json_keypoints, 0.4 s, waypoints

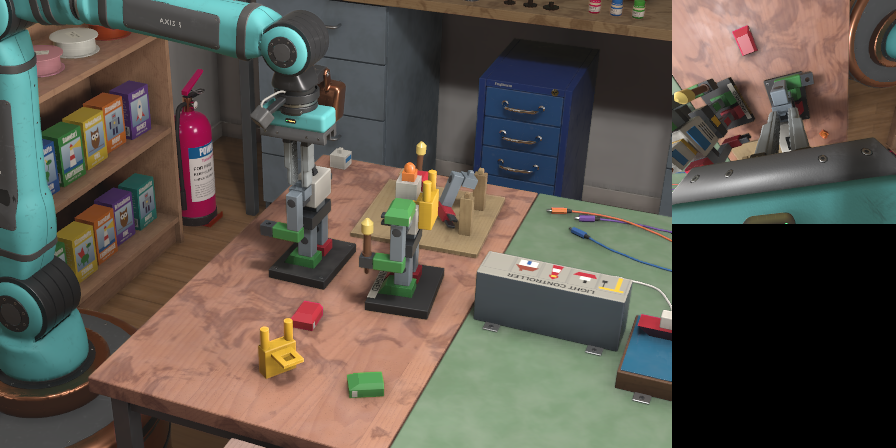R 587 -243 187, 2 0 -100, -90 43 -1, 14. Camera 607 -1789 937, 2 88 -48, 100 -3 0
{"arm": {"points": [585.0, -243.4, 307.3, 602.0, -250.7, 187.6, 571.7, -236.2, 187.1]}}

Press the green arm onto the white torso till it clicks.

{"arm": {"points": [585.0, -244.1, 300.2, 602.0, -251.4, 180.4, 571.6, -237.0, 180.0]}}
